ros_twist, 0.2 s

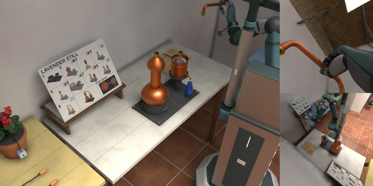R 389 484 454, 48 86 15, 5 -20 98, 13, tips 14 30 124, 20 57 125, 4 58 125. Base. Camera -1309 -151 1264, 60 45 -66, 59 -81 0

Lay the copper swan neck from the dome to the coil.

twist: {linear: {x: 0.000, y: 0.001, z: 0.002}, angular: {x: 0.01, y: -0.01, z: 0.00}}
gripper: {position: 0.000}
thumb: {thumb_x: 0.000, thumb_y: 0.000, thumb_z: 0.000}
index: {index_x: 0.000, index_y: 0.000, index_z: 0.000}
middle: {middle_x: 0.000, middle_y: 0.000, middle_z: 0.000}
cmd_vel: {linear: {x: -0.002, y: 0.000}, angular: {z: 0.00}}
